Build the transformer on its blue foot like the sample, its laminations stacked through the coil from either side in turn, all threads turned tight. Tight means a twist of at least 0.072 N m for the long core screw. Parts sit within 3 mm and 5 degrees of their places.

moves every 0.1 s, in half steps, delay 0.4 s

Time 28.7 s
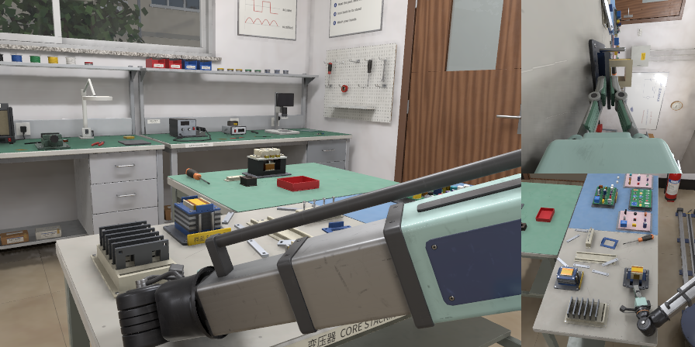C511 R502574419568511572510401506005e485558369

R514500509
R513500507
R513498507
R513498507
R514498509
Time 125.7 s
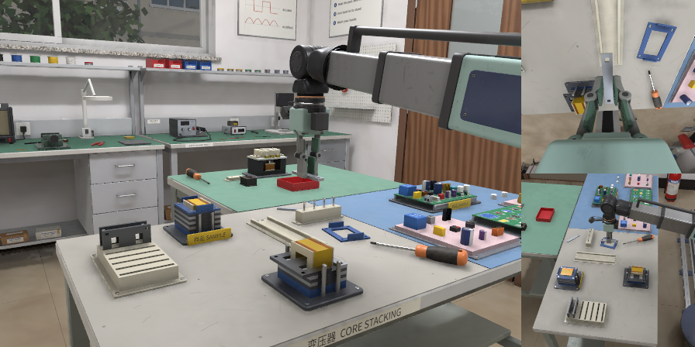C511 R523539478500600501587499550014e535485459

R463562349499496501500
R468574358
R477578381
R485576409500498500500
R498566446
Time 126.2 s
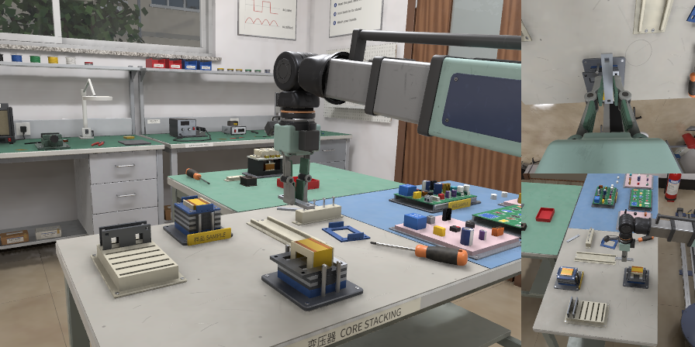C511 R515546446500600500586500551014e529491428

R505552476
R507532493
hold
R503506500
hold
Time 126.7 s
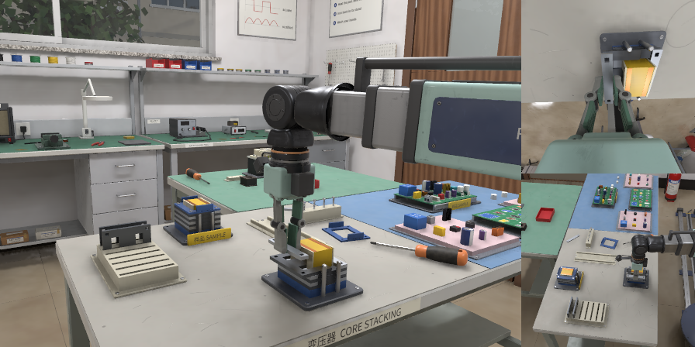C511 R511561426500600500585500553014e527504408

hold
hold
hold
R499506499
R499512499
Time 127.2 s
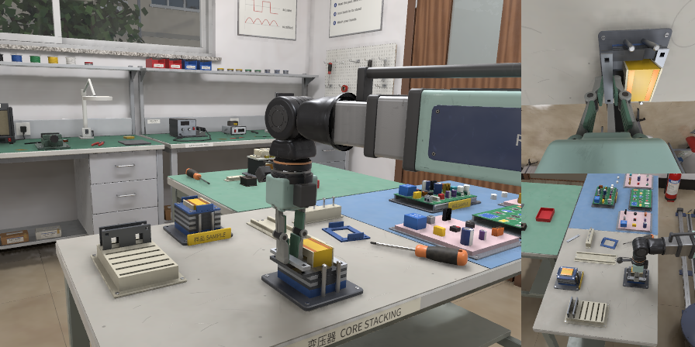C511 R512564425500600500585500553014e528507407

R499512499
hold
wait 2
R500500500500500500510
R500500500500500500505
hold
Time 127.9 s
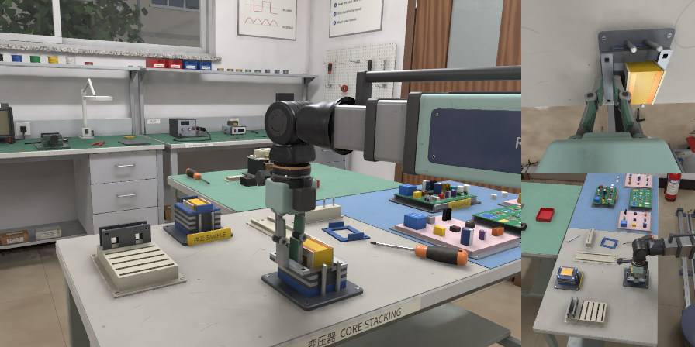C511 R511566425500600500585500553014e528509406

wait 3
R500488500
R499478499
R486476491501500499500
R471484481501500496500
R458494474
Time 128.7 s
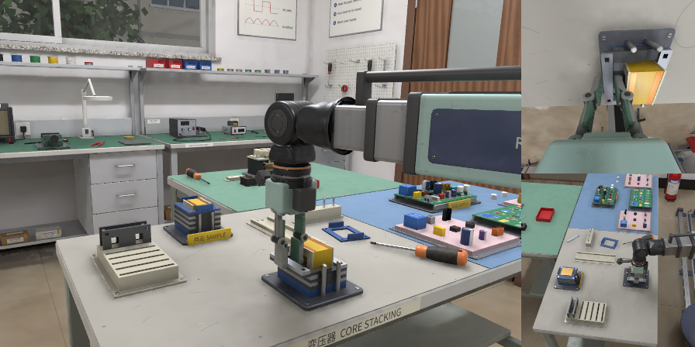C511 R511566425500600500585500553020e528509406

R457504472503500494500
R468522478
R483540488
R500538500
R515524510
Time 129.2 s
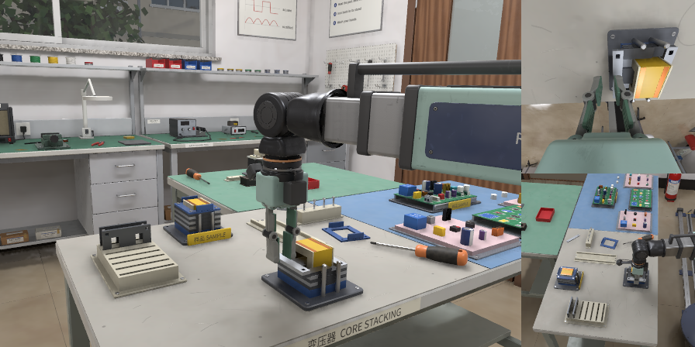C511 R507562422502600501585498553020e524506405

R522508515
R527502516
R522500515
R517500512
hold
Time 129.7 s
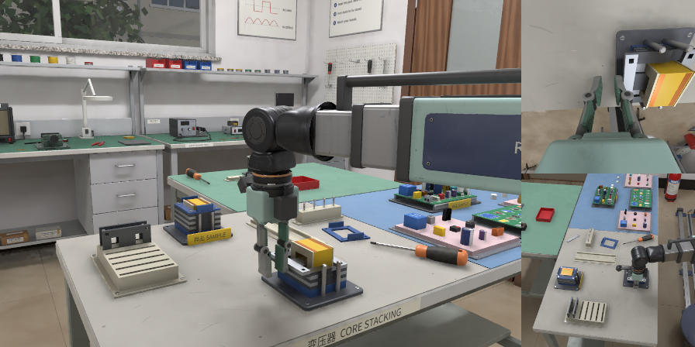C511 R505568421503600502585496553020e521510403

hold
hold
hold
hold
hold
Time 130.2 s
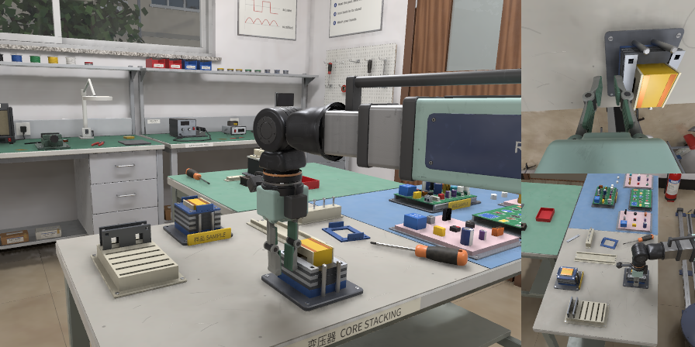C511 R509568423503600502585497553020e524510405

hold
R485494493500498500500
R465488489500494503500
R441480496501482507500
R423476510501466513494
R406470530502448520500
R393468548504432527500
R382468562504424530500
R374470574505418531500
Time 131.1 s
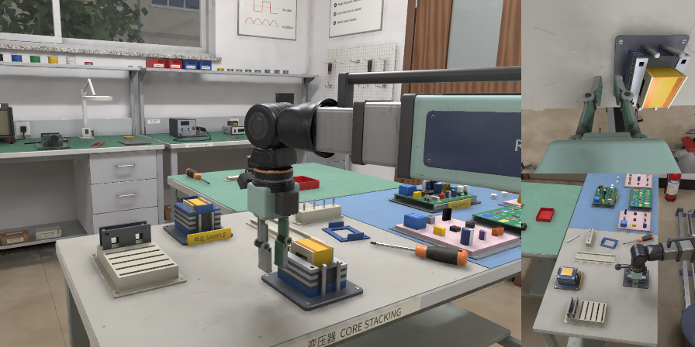C511 R503566423501600502582498557020e521509404

R369472580505418531500
R368476583507416533500
R368482585507416533500
R371486585507416533500
R374490586504416533500
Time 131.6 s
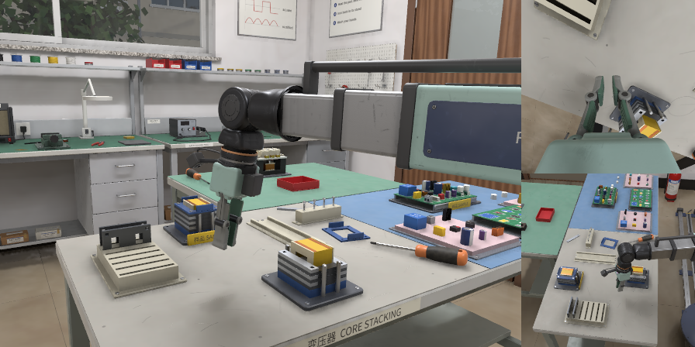C511 R481560433482598501546508589014e510505414

R378494581505418531500
R391498572504424530500
R407502562504434527500
R427504548504448521500
R447506537503464514500
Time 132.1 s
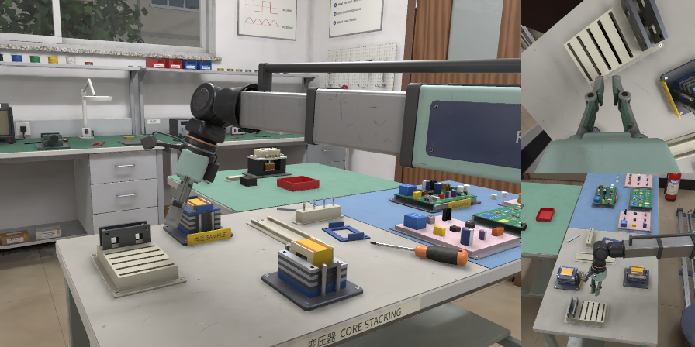C511 R455556451464593488488508599014e494504437

R467504523503480509500
hold
R494500503
hold
hold
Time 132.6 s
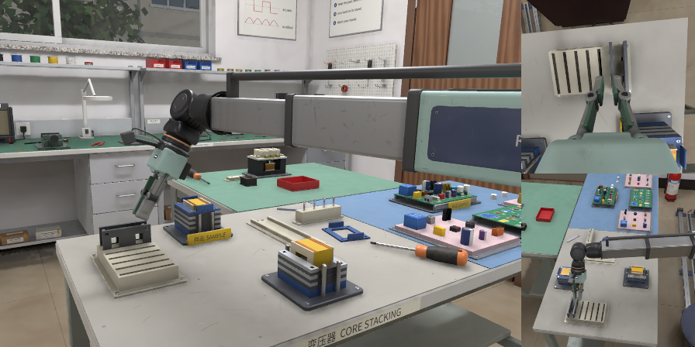C511 R439557462458587475450501586014e480507457

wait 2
R500516500
R500530500501500501500
R500540500
R500540500
R500528500
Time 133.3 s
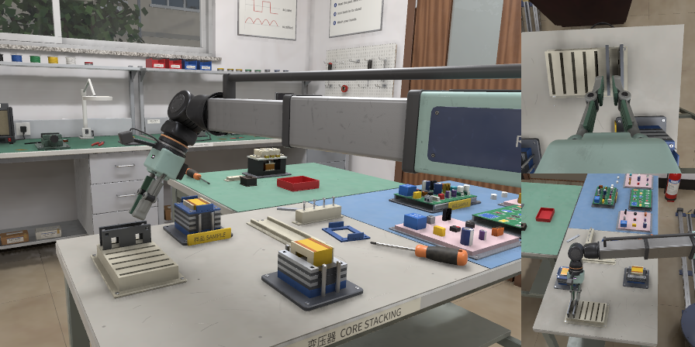C511 R437557463457587474448500585014e478508459

hold
hold
R500500500500500500486
hold
hold
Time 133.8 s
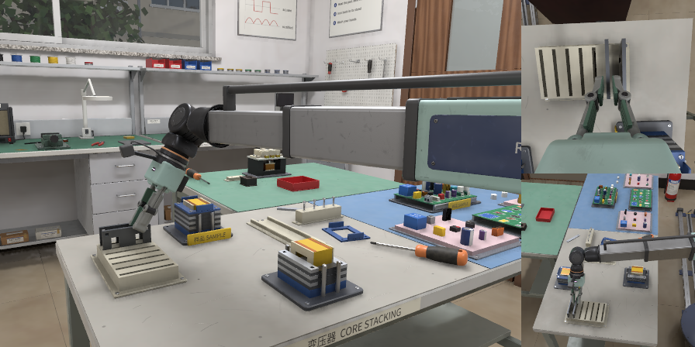C511 R437564463457586475448499585014e479514459

hold
hold
hold
hold
hold
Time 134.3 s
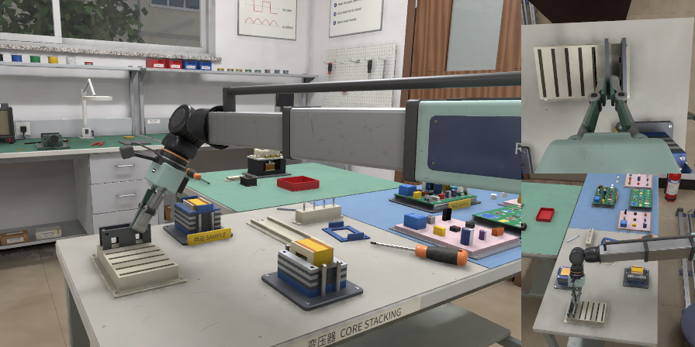C511 R437564463457586475448499585005e479514459

R500482500
R500466500
R501450499
R504448499499502501500
R516448499496504501500
R530452496490508501500
R551458492482512504500
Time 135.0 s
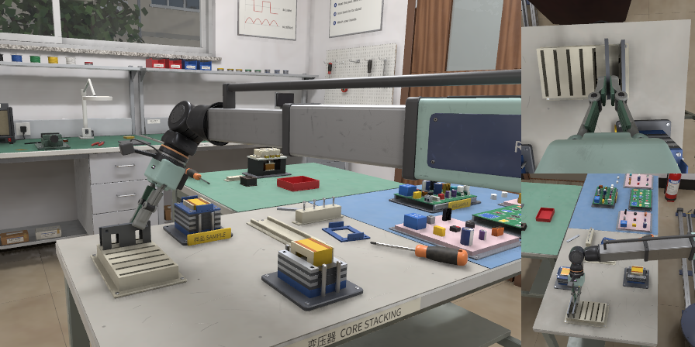C511 R437561463457587475448499585005e479512459

R568460490473518507500
R589462486462526509500
R608464485452534510500
R628468482443540513500
R643472481439544515500
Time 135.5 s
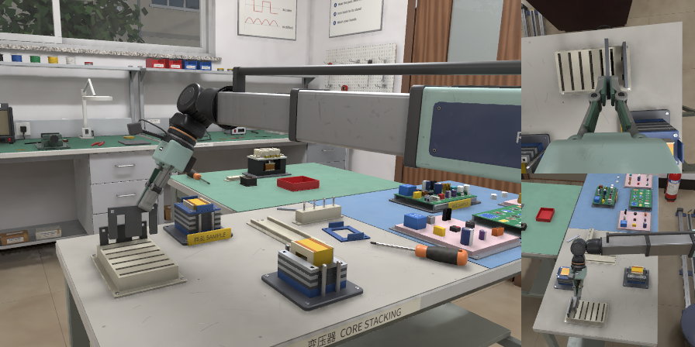C511 R442552462455584472452504588005e483505459

R655476479439544515500
R660482479438544513500
R662490477438544513500
R662494477439544515500
R662500477439544515500
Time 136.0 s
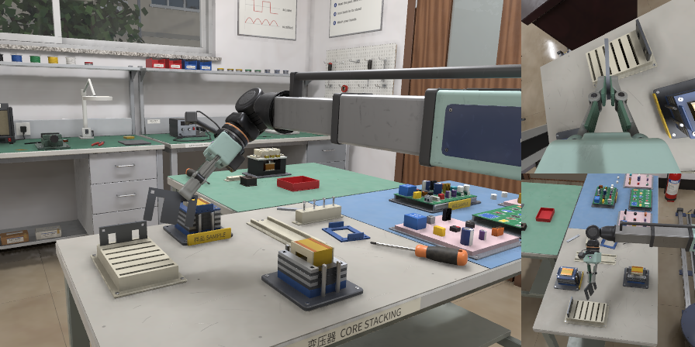C511 R466545458439567458473532591005e510507461

R662506477439542515500
R662512477439542515500
R660518476439542515500
R657524476438544513500
R653532474438544513500
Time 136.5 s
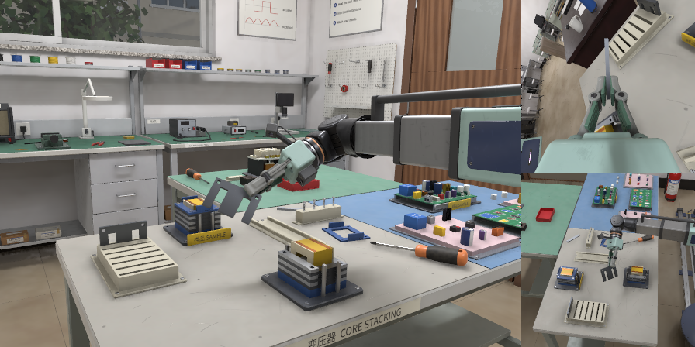C511 R498544453420541457495566575005e549517456

R640538476439544512500
R625544474443540513500
R601548475449536510500
R578550477456530509500
R553550477466524508500
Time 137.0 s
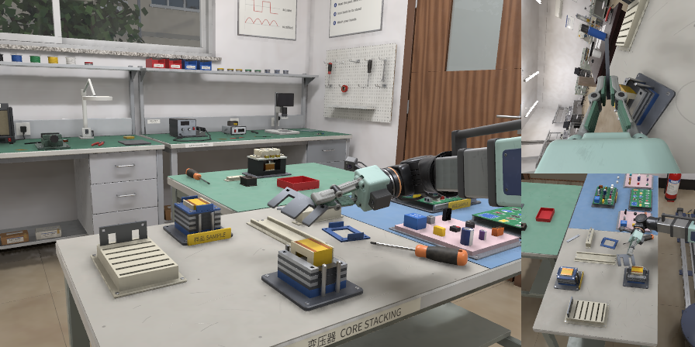C511 R530548448405516472504592540005e584532442

R534548478474518505500
R513548476482512504500
R498548477489508503500
R485544479493506501500
R479536481
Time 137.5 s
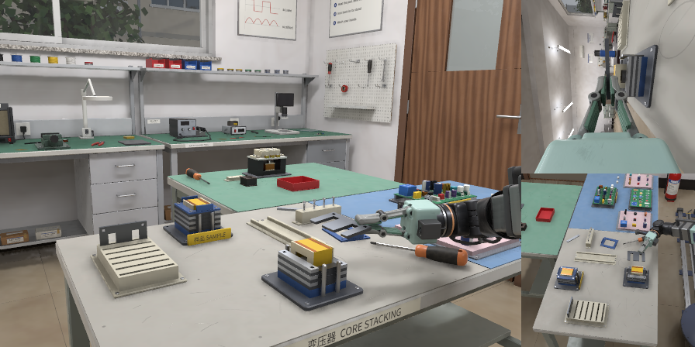C511 R548558443400503492502600508005e604546426

R483524486
hold
hold
hold
hold
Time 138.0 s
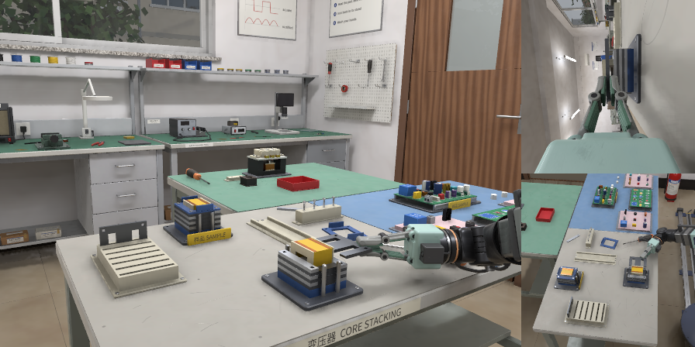C511 R547567439400501497501600500005e604555419

hold
hold
R500500503500500503500
R500502503501500504500
hold
R499502501
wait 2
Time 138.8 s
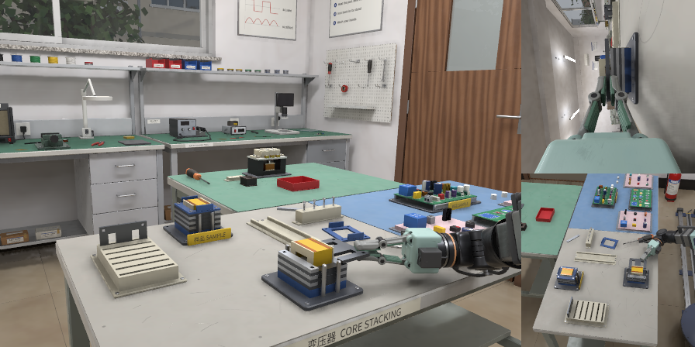C511 R546568439400501497501600500005e603556418

hold
R499498499
R497498497
R493498496
R490500493
R487500493
R486500491
